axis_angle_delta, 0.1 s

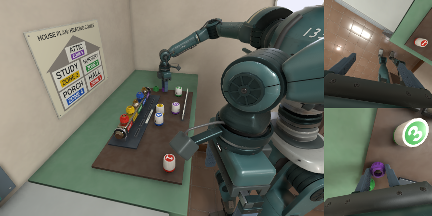R 402 -535 38, -1 0 -100, -24 97 0, 37. L 370 270 236, 0 0 -100, 0 -100 0, 110. Base. Camera 488 437 520, -6 -84 -54, -100 7 0

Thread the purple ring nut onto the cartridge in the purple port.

right position: 0.6 0.5 2.6; rotation: 0.00 0.00 1.00 9.4; gripper: 0.1
left position: 0.0 0.0 0.0
base: 0.0 0.0 0.0
